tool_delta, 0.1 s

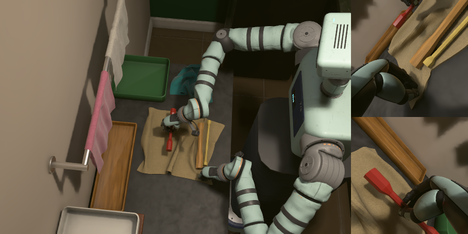R 3 1402 674, 0 100 0, -100 0 10, 7, tips 12 29 104, 18 49 105, 3 49 105. L 149 1456 497, -1 100 0, 99 1 -17, 0, tips 13 -34 104, 18 -46 105, 3 -46 104. Base. Camera 1471, 1 89 46, 100 -2 0

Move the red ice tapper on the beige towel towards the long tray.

R500500500500500500493t500508498i499496499m500496499 L504514501500500499500t500501500i500502499m500501500
